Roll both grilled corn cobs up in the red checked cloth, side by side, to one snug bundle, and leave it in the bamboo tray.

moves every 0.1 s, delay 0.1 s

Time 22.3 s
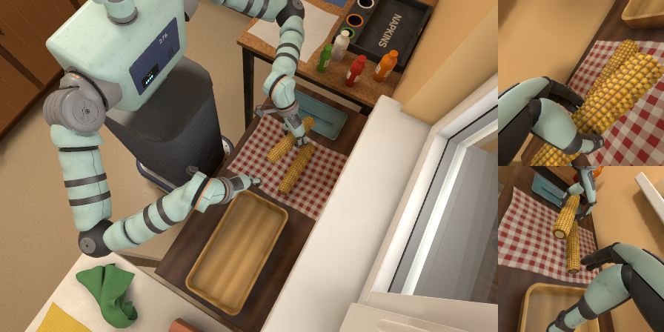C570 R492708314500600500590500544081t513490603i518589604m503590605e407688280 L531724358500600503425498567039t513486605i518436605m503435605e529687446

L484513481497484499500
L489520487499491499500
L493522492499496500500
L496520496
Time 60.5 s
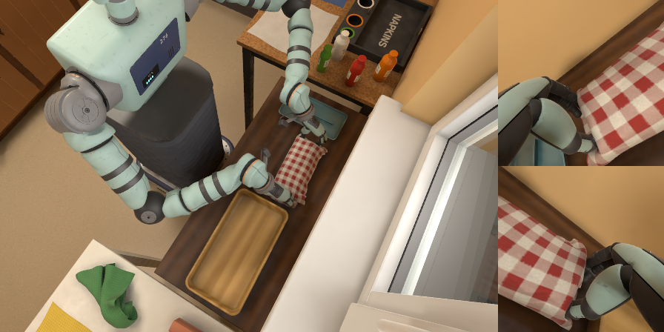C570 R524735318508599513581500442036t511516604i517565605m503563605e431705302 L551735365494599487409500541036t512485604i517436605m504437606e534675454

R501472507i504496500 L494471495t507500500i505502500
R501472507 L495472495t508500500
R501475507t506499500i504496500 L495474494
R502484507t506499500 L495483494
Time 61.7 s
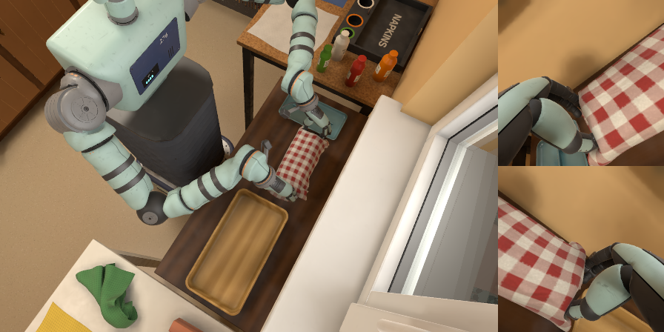C570 R523722317509599512581500442035t512515604i518563606m503563605e432702299 L550723364494599487409500541035t512484604i518437606m504437606e536669452

R478487477 L471486463t508501500
R475491471 L467489458
R473495467t508500501 L465493455
R471497466i504499500 L463495453i504501500
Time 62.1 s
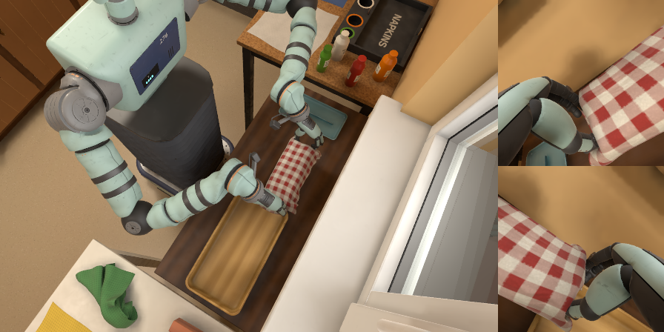C570 R513718303509599513581500442035t512515604i518562606m503563605e420700291 L540719350494599487409500541035t512485604i518437605m504437606e535669436

R470497466 L463496453
R471497466i504499499 L463496453
R471498466i504499499 L463495453e481500449
R471498466 L462495454t509500500
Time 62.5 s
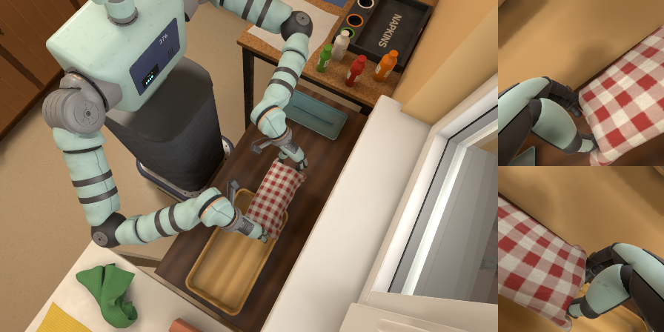C570 R499718284509599513581500442035t513516605i518562605m503563605e402696284 L526719331494599487409500541036t512485604i518437605m504437606e529671415

R472497466i504499500 L462496454
R473498468t508499500 L464497456
R475501471t508499499 L466498459
R479503475 L469501463
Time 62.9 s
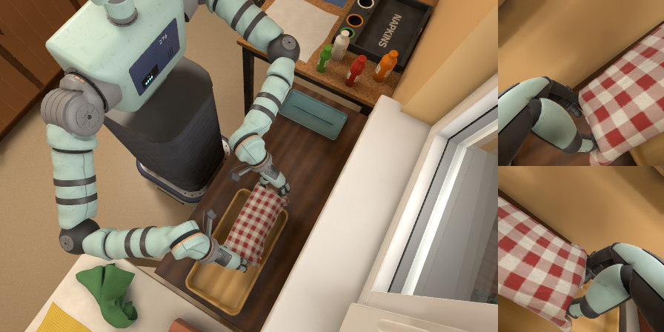C570 R485719266509599513581500442035t512516605i518564605m503563605e389691282 L512719313494599487409500541035t512485604i518437605m504437606e517672398

R483504481 L474503469
R488505487 L478504476
R493504494t508500500 L483502483i504501500
R498502500i504497500 L488500489
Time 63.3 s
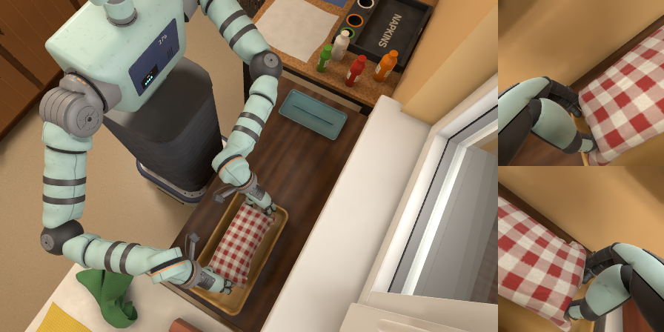C570 R477722255509599513581501442036t512515604i518564605m503563605e383690282 L504723302494599487409500541035t512484604i518437605m504437606e508673389

R501499505
L493496496
Lt510501500
hold
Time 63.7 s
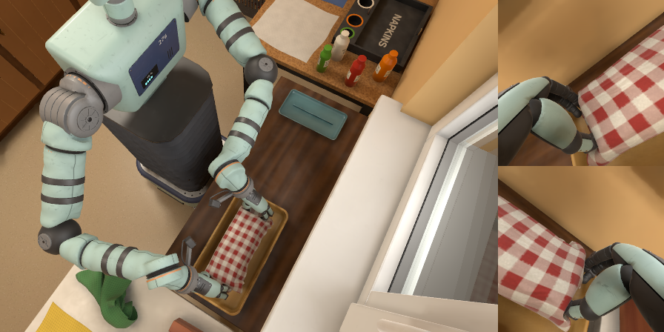C570 R476723254508599513581501442035t513515604i518563605m503563605e382690282 L503723301494599487409500541035t512484604i518437605m504437606e506673388

R503501508t508500501 L494499497
R504510509 L494508497e493500495
R504518509 L494516497e491502495
R503520509i503498500 L493518497e491502494
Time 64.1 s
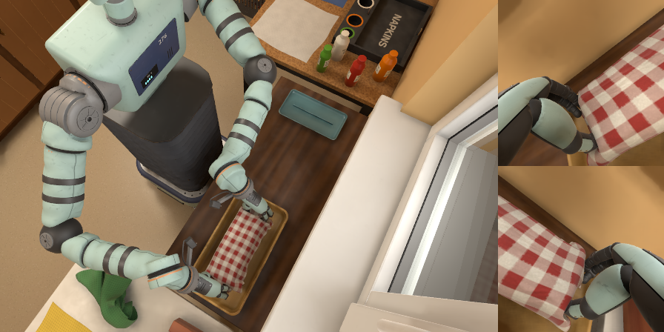C570 R476728254508599513581501442035t512515605i518563605m503563605e383692284 L503728301494599487409500541035t513484604i518437605m504437606e505674388

R503520509t508500500 L493518497i504501501e491500493
R504516508 L494514497e491499493
R504511508 L494509497e491499493
R504507508 L494505497e492499494
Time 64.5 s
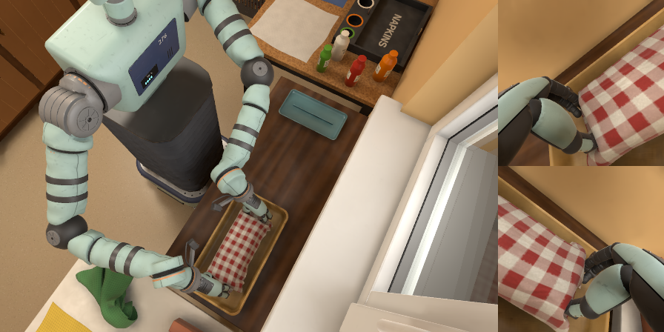C570 R476737254508599513581501442035t512516605i518563605m503563605e383696286 L503737301494599487409500541035t513484604i518437606m504437606e504674387

R503505508 L495503498e494499495
R502501506 L496500500i504501499e497499497
R501500503 L497499502e500500499
R499498499 L500498505
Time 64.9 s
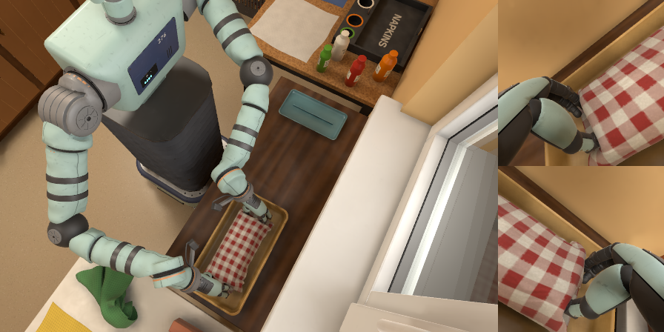C570 R475738254509599513582500442035t514516605i519563605m503563605e383697286 L503738301494599486409500542035t515485604i520437605m504437606e504673387

R497496496 L502496508i502500500
R496495495 L503495508t504500500
R496495496t500500499i498501500 L503495507t499500500i498499500
R498496498t495500500i497502500 Lt493499500i497500500
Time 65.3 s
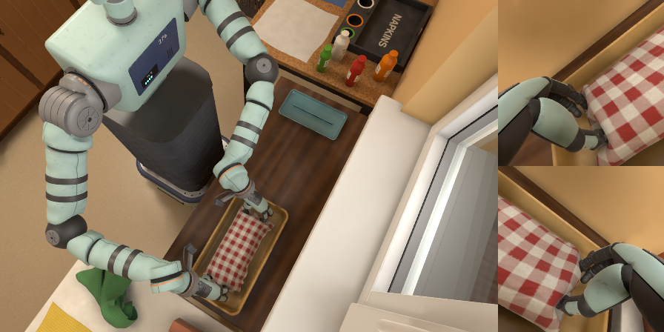C570 R474737251509599513582500443034t520515605i521561605m503563605e382695286 L504737304493599486409500542036t521485604i521437605m504437606e508673389

Rt493500500 Lt492499500i497500500
Li498500500
hold
hold
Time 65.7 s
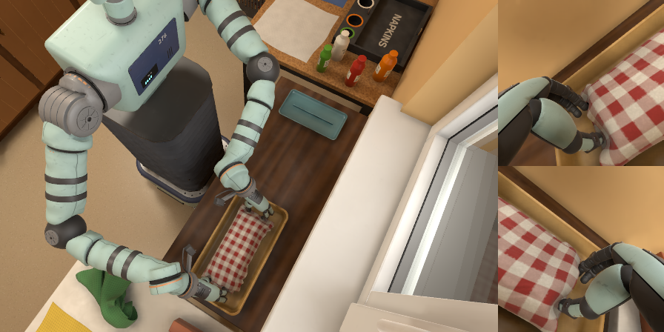C570 R474737251509599513582500443035t513515605i518563605m503563605e382695286 L505737304493599486409500542035t513484604i518437605m504437606e508673389

hold
R500497503 L500497503
hold
hold
R496483499t500499500i500501500m500501500 L500484506t499501500i500499500m500499500
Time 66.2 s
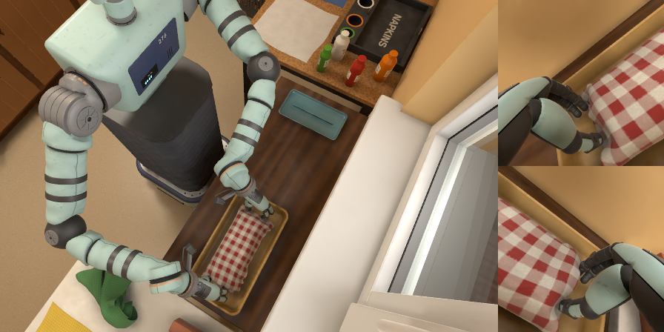C570 R474737251509599513582500443035t513515605i518563605m503563605e382695286 L505736304493599486409500542035t513484604i518437605m504437606e508672390

R491468498t500494500i500507500m500506500 L498468511t499507500i500493500m500493500
R486461501t500488500i500512500m500512500 L493461514t500513500i500488500m500488500
R482459504t500488500i500512500m500512500 L489460516t500512500i500488500m500488500e514478505
R481461506 L487462517e511476504
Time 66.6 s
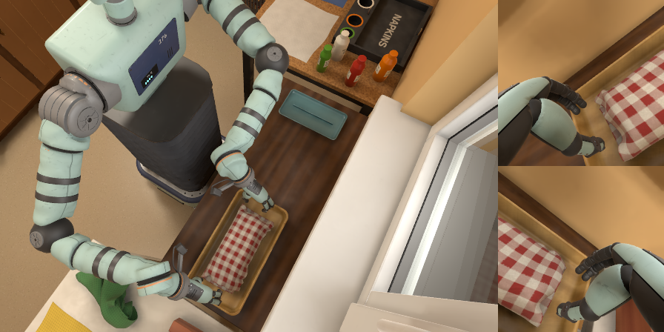C570 R469721251509599513582500443054t513506605i518573605m503573606e376686282 L502721310493599485409500542055t513494605i518427605m504427606e515664393

R482466506 L487466516
R486474505 L489474512
R491483504 L493483508
R496491502 L497491504
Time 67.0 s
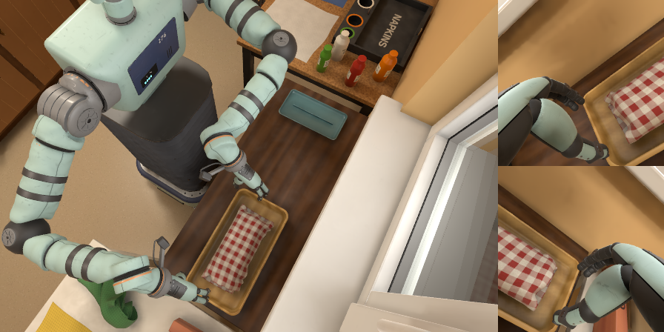C570 R462710253509599513582500443062t513502605i518576605m503576606e369678281 L498710315493599486409500542061t513497604i518424605m504423606e518657395

R499496501 L499496502
hold
hold
hold
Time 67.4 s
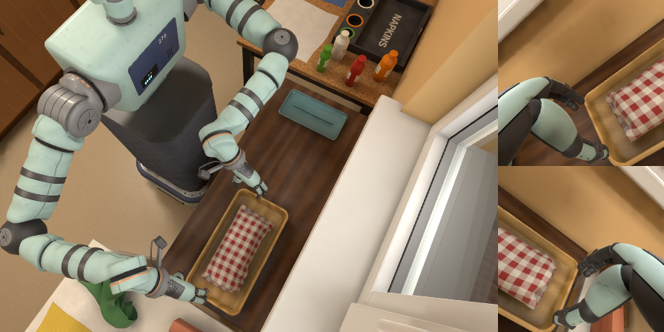C570 R462710253509599513582500443062t513502605i518576605m503576606e369677281 L498710315493599486409500542062t513497604i518424605m504423606e518657395

hold
hold
hold
hold
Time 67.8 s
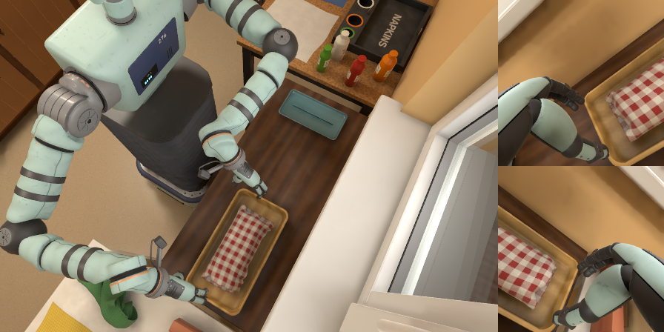C570 R462710253509599513582500443062t513502605i518576605m503576606e369677281 L498710315493599486409500542062t513497604i518424605m504423606e518657395

hold
hold
hold
hold
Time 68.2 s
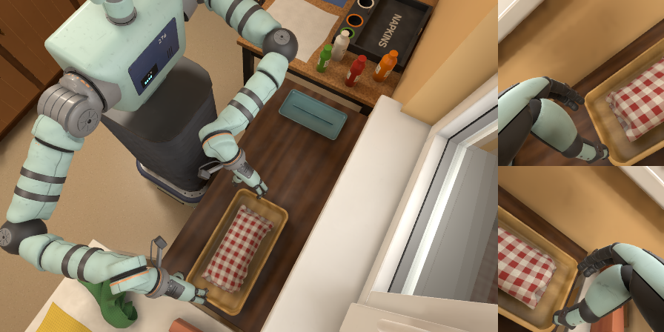C570 R462710253509599513582500443062t513502605i518576605m503576606e369677281 L498710315493599486409500542062t513497604i518424605m504423606e518657395

done
